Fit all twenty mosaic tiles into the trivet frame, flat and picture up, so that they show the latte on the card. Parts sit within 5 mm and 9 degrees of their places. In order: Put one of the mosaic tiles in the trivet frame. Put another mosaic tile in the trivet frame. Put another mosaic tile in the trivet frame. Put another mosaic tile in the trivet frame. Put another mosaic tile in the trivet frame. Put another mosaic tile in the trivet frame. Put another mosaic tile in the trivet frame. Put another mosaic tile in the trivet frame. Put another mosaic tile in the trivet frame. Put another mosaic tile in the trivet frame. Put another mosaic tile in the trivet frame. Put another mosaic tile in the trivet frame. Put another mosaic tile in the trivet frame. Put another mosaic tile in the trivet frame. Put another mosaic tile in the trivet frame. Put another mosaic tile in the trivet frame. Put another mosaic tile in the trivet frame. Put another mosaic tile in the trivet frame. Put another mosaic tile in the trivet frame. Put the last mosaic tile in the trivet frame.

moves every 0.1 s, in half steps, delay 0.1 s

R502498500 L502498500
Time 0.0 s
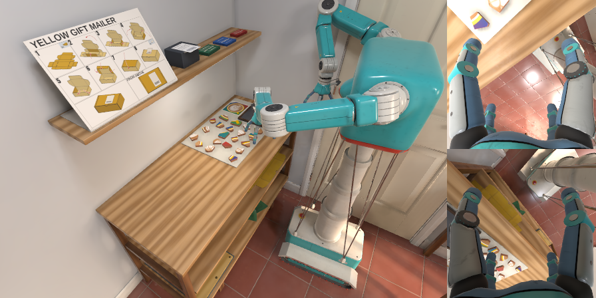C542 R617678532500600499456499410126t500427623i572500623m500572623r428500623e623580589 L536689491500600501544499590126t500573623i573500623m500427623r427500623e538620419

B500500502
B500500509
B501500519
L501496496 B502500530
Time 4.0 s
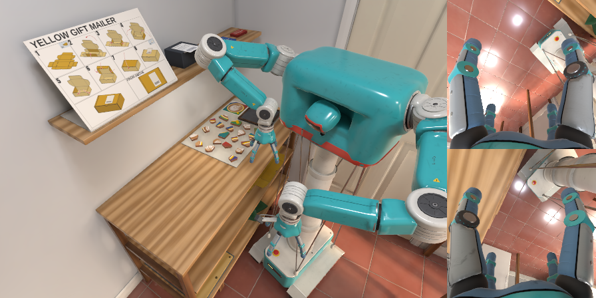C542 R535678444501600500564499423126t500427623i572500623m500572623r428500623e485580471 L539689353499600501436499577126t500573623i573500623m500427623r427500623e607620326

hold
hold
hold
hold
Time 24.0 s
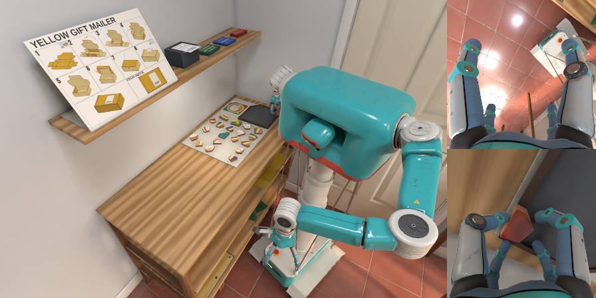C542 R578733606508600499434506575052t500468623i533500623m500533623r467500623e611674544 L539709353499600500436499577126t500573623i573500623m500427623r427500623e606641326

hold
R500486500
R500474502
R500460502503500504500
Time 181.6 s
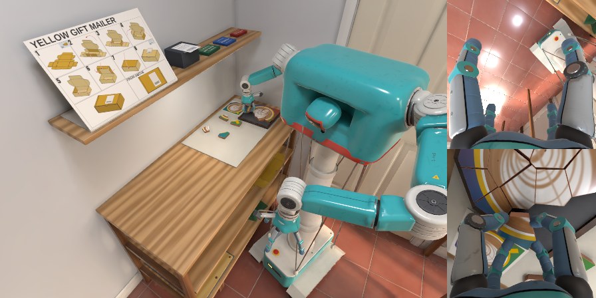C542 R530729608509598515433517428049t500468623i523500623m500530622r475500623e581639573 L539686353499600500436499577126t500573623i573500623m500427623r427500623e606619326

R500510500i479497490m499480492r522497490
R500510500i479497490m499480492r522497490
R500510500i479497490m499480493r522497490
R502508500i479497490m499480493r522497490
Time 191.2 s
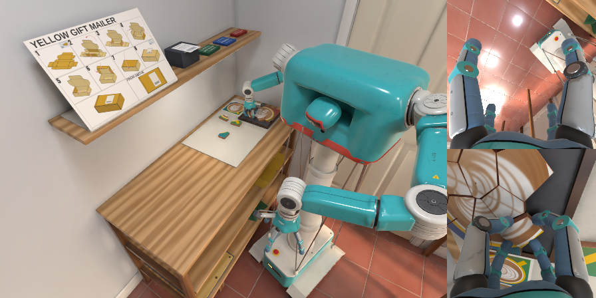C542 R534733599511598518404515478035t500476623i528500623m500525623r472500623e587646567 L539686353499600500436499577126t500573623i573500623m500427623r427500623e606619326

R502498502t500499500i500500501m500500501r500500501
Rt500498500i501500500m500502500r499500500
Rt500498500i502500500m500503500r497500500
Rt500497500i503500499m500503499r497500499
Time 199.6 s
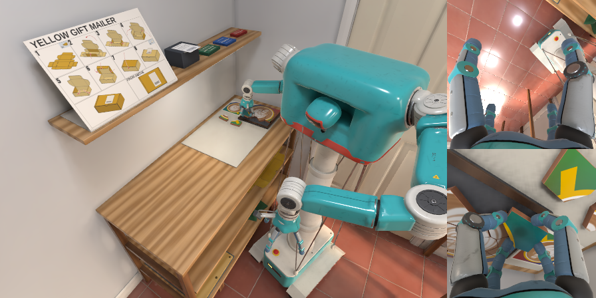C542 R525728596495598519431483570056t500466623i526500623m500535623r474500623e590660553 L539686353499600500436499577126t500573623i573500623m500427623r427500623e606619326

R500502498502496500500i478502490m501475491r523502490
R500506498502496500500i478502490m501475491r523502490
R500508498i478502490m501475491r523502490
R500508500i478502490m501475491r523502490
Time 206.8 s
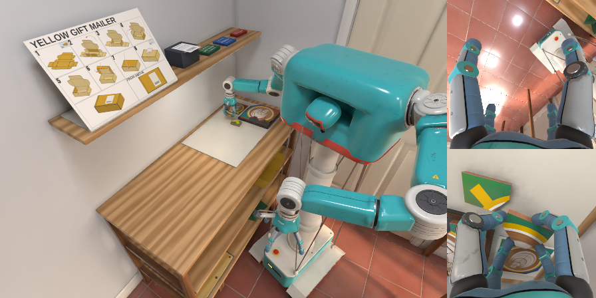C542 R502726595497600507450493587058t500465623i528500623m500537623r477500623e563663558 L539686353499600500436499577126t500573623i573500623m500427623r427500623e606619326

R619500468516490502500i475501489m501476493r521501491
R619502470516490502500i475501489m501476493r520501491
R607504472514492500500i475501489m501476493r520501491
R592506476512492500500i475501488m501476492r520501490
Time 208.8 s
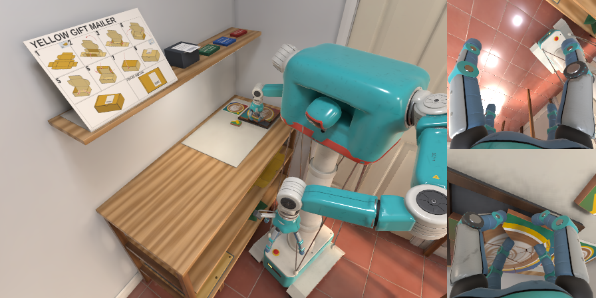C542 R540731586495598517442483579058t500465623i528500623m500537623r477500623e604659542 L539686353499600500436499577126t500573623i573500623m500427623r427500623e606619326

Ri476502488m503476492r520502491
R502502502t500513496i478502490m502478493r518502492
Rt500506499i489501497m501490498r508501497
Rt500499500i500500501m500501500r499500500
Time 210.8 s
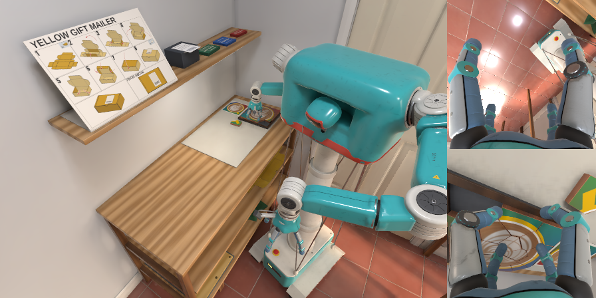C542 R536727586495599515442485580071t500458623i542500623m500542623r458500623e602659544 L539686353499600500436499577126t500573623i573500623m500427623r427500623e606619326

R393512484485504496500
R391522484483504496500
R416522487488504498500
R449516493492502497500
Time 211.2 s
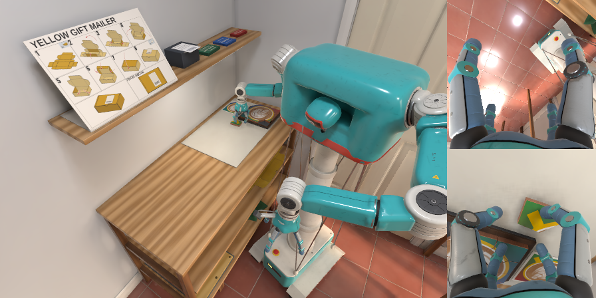C542 R514731582498600503444496583071t500458623i542500623m500542623r458500623e583664551 L539686353499600500436499577126t500573623i573500623m500427623r427500623e606619326

R479508497496500499500
hold
R502498500
hold
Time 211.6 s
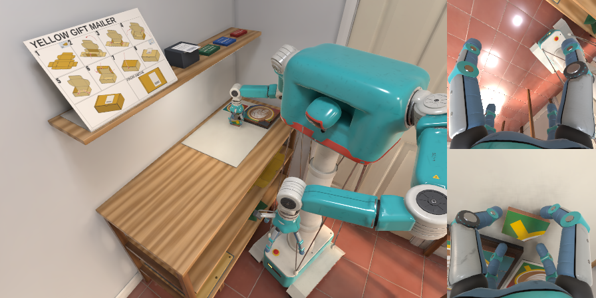C542 R509732582499600501444499583071t500458623i542500623m500542623r458500623e575666552 L539686353499600500436499577126t500573623i573500623m500427623r427500623e606619326

hold
R502508502
R500516500
R500516500
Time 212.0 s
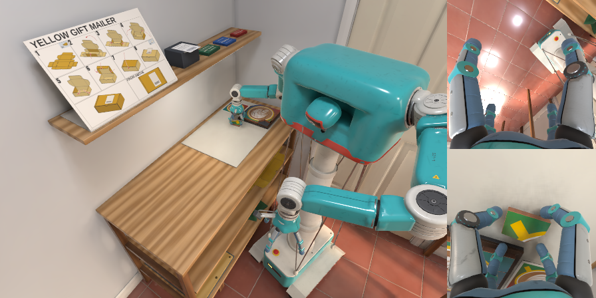C542 R510734582499600501444499583071t500458623i542500623m500542623r458500623e575666552 L539686353499600500436499577126t500573623i573500623m500427623r427500623e606619326

R500512500
R500508500
hold
hold
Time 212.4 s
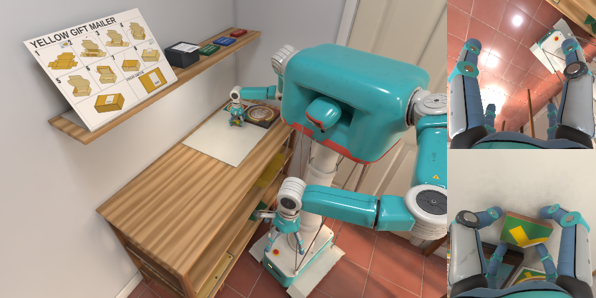C542 R509736581499600501444499583071t500458623i542500623m500542623r458500623e574667551 L539686353499600500436499577126t500573623i573500623m500427623r427500623e606619326

Rt500504500i496500500m500496500r504500500
Rt500505500i495500500m500495500r505500500
Rt500505500i495500500m500495500r505500500
Rt500505500i495500500m500495500r505500500
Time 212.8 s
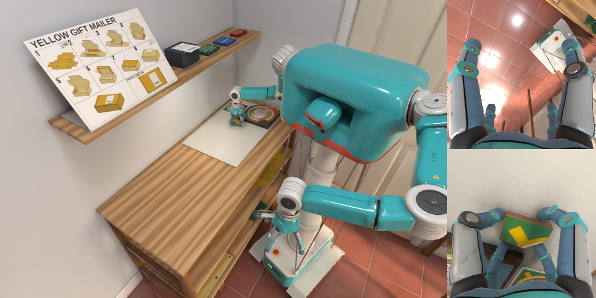C542 R509736582499600501444499583064t500461623i539500623m500539623r461500623e574667551 L539686353499600500436499577126t500573623i573500623m500427623r427500623e606619326

Rt500504500i495500500m500495500r505500500
Rt500499500i495500500m500501500r505500500
Rt500499500i495500500m500501500r505500500
Ri495500500r505500500
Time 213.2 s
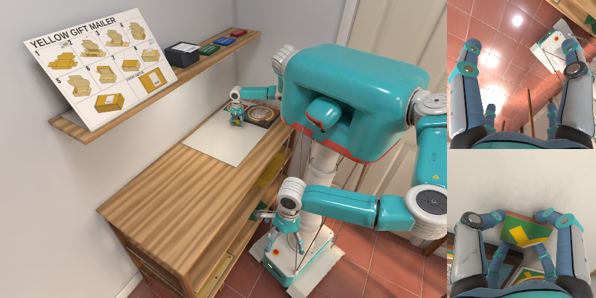C542 R509736582499600501444499583062t500463623i533500623m500538623r467500623e574667551 L539686353499600500436499577126t500573623i573500623m500427623r427500623e606619326

Ri495500500r505500500
Ri498500500r501500500
Rt500506499i491500497m500490498r508500497
Rt500513497i482500493m500481495r517500494
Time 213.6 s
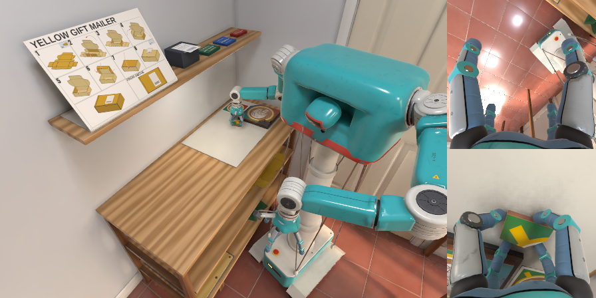C542 R509736582499600501444499583062t500462623i531500624m500538623r469500623e574667552 L539686353499600500436499577126t500573623i573500623m500427623r427500623e606619326

Rt500517495i476500490m500475492r524500490
Rr522500491
Ri476500490
Rt500514496
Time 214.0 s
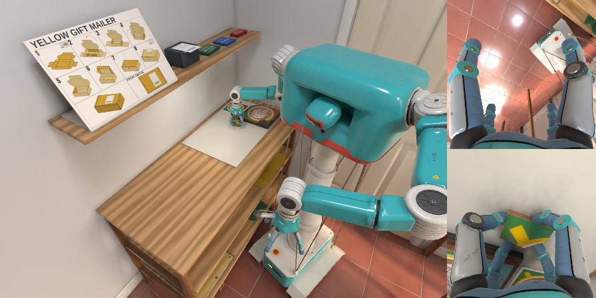C542 R509736582499600501444499583056t500466622i530500623m500535623r472500622e574667551 L539686353499600500436499577126t500573623i573500623m500427623r427500623e606619326

hold
hold
R502494500
R502486500
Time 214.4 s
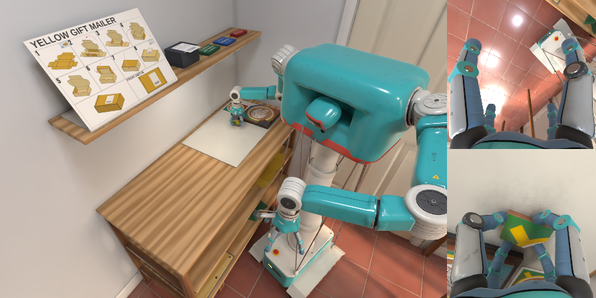C542 R509736582499600501444499583056t500466622i529500623m500535623r472500622e574667551 L539686353499600500436499577126t500573623i573500623m500427623r427500623e606619326

R502476500
R508464499
R518454500502500500500
R542458496506502499500
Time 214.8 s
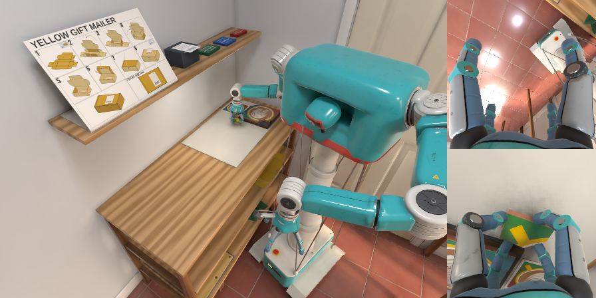C542 R510731581499600501444498583056t500466622i529500623m500535623r472500622e576666552 L539686353499600500436499577126t500573623i573500623m500427623r427500623e606619326

R564468494508504499500
R587482490510504497500
R601494487512506498500
R607502486512506498500
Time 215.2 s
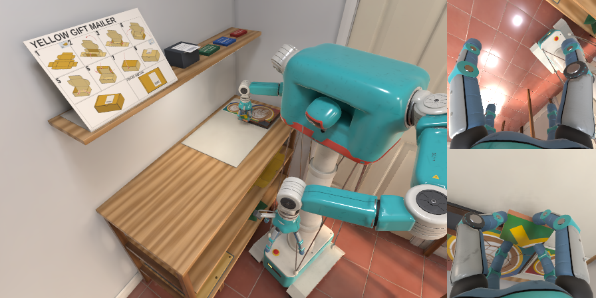C542 R526725580501600508447494584056t500466622i529500623m500535623r472500622e589663550 L539686353499600500436499577126t500573623i573500623m500427623r427500623e606619326

R607504486512506498500
R597506487512504496500i476501490m501477492r520501492
R581510489510504497500i476501490m501477492r520501492
R558510494506502499500i476501490m502477492r520501492
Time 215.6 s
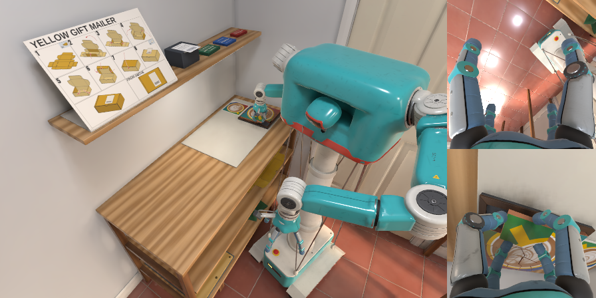C542 R547727577503599517450487585056t500466622i529500623m500535623r472500622e608658538 L539686353499600500436499577126t500573623i573500623m500427623r427500623e606619326

R536506495504502499500i476501490m502477492r520501492
R516502498i476501490m502477492r520501492
Ri476501490m502477492r520501492
Ri476501490m502477492r520501492
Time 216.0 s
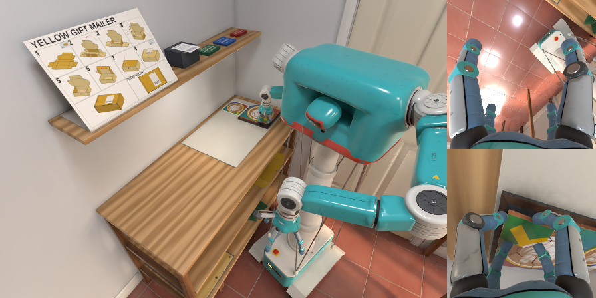C542 R554728576503598520451485586055t500466622i529500623m500535623r472500622e613656532 L539686353499600500436499577126t500573623i573500623m500427623r427500623e606619326

Ri476501490m502477492r520501492
Ri476501490m502477492r520501492
Ri476501490m502477492r520501492
Ri476501490m502477492r520501492e504492512
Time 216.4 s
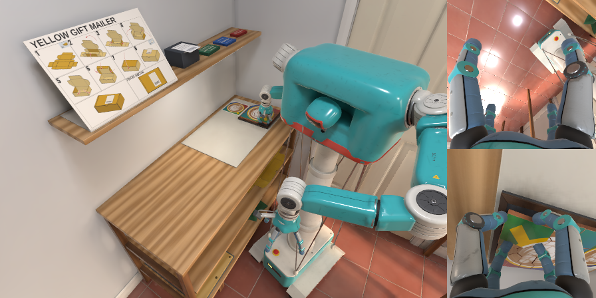C542 R554728577503598519451485586055t500466622i529500623m500535623r472500622e613656533 L539686353499600500436499577126t500573623i573500623m500427623r427500623e606619326

Ri476501490m502477492r520501492e507480525
Ri476501490m502477492r520501492e508472533
R502498502500498502500i476501490m502477492r520501492
R504500501497496508500i476501490m503477492r520501492
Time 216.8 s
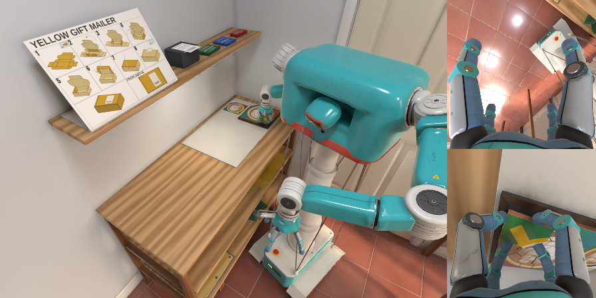C542 R554728577503598520451484586055t500466622i529500623m500535623r472500622e614652537 L539686353499600500436499577126t500573623i573500623m500427623r427500623e606619326

R504500499496492513500i476501490m503477492r520501492
R504498501496492515500i476501490m503477492r520501492
R502502502496494513500i476501490m503477492r520501492
R502506502i476501490m503477492r520502492
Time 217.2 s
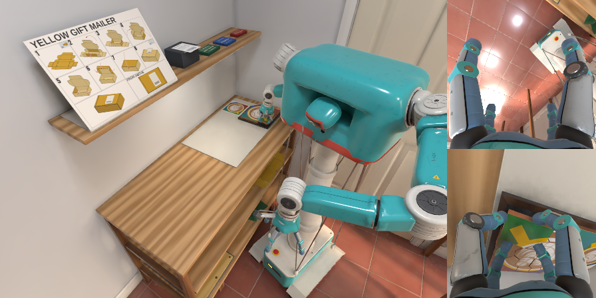C542 R554729577493598517448482584055t500466622i529500623m500535623r472500622e617650536 L539686353499600500436499577126t500573623i573500623m500427623r427500623e606619326

R500508500i476502490m503477492r520502492
R500508500i476502490m503477492r520502492
R500508500i476502490m503477492r520502492
R500506500i476502490m503477492r520502492
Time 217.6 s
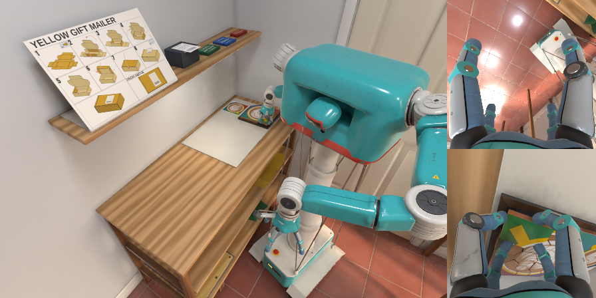C542 R554731577492598516448482583055t500466622i529500623m500535623r472500622e617650536 L539686353499600500436499577126t500573623i573500623m500427623r427500623e606619326

R500502502t500512497i480501492m503480494r517501494
Rt500505499i491501498m501491498r508501498
Rt500499500i501500500m500501500r499500500
Rt500498500i502500500m500502500r498500500
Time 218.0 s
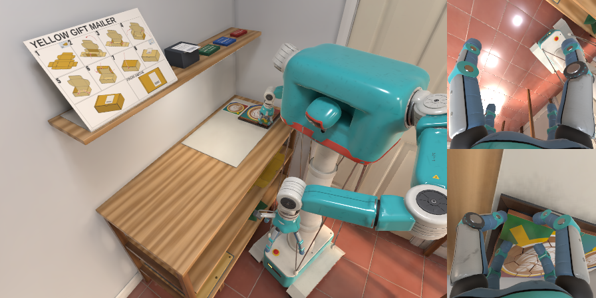C542 R554732577492598516448482583057t500466623i530500623m500536623r472500623e617650536 L539686353499600500436499577126t500573623i573500623m500427623r427500623e606619326

Rt500497500i502500500m500503500r497500500
R502498500t500496500i503500500m500503500r496500500
Rt500496500i508500500m500504500r491500500
Rt500498500m500502500r492500500
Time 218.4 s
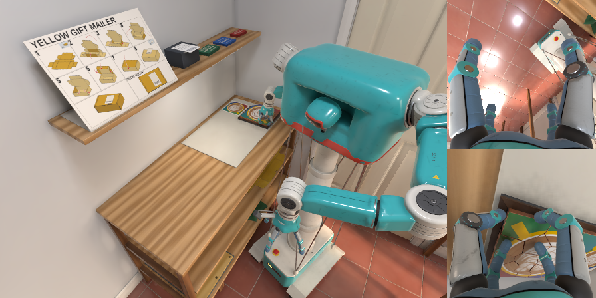C542 R554732577492598516448482583064t500462623i533500623m500539623r468500623e617650536 L539686353499600500436499577126t500573623i573500623m500427623r427500623e606619326

R500498500t500499500r494500500
hold
Rr498500500
hold
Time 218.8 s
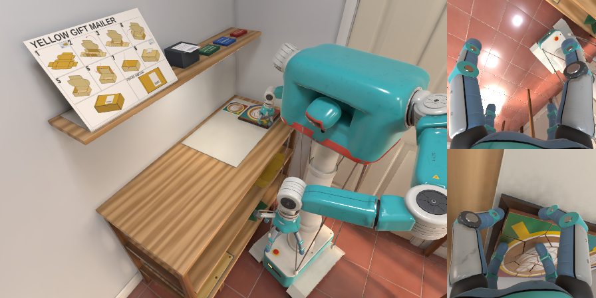C542 R554732577492598516448482583067t500460623i540500623m500540623r461500623e617650536 L539686353499600500436499577126t500573623i573500623m500427623r427500623e606619326

hold
R500484500
R500468500
R498450500500498500500
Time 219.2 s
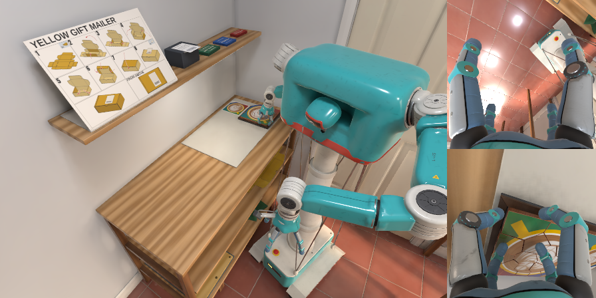C542 R554730577492598516448482583067t500460623i540500623m500540623r460500623e617650536 L539686353499600500436499577126t500573623i573500623m500427623r427500623e606619326

R490442499498496500500e509484507
R467448498498490498500e489506511
R439462494495482495500e462534517
R406478488493474493500e428564522
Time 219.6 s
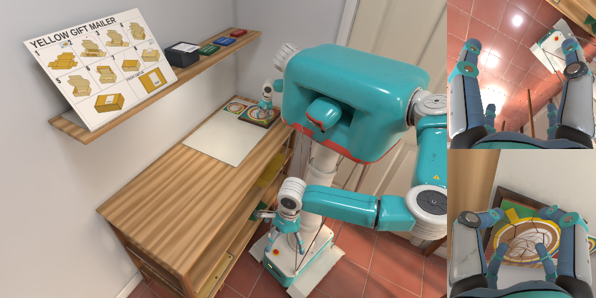C542 R550719576492599515443483580067t500460623i540500623m500540623r460500623e618648537 L539686353499600500436499577126t500573623i573500623m500427623r427500623e606619326

R383490487493466491500e405564541
R371498485493462491500e389546563
R371498487491462491500
R381498488491466493500
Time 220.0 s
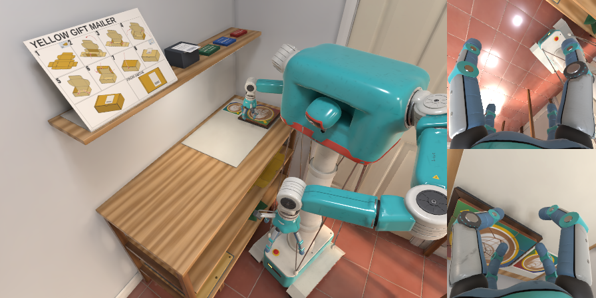C542 R524718573496600507424492564067t500460623i540500623m500540623r460500623e599659546 L539686353499600500436499577126t500573623i573500623m500427623r427500623e606619326

R398498489491470495500e402502553
R428498491494478497500e428496538
R459498495496486499500
R481498496
